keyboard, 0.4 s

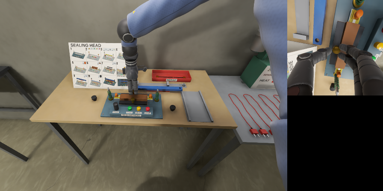R -66 509 585, 0 100 -1, 10 -1 -99, 21, tips 0 -22 176, 15 22 178, -15 20 178. Base. Head -4 43. Camera 573, 0 69 72, 100 0 0

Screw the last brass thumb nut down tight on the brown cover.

> a2 s2 q44 x1 index 0 0 -1
